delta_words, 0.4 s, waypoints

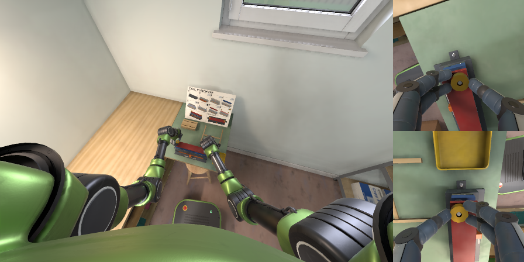R 81 911 420, -1 100 -1, -22 -1 -98, 17, tips 0 -19 145, 12 16 146, -12 16 146. L -150 911 487, -1 100 -1, 60 1 80, 24, tips 0 23 145, 12 -18 146, -12 -17 146. Base. Head 7 57. Camera 1016, 0 84 54, 100 0 0

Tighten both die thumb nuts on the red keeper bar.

R up 1 cw 60 tipright 1 close 16t500518493i500487495m500489496 L right 2 cw 59 tipright 1 close 23t500470485i500523489m500521490 B500500500
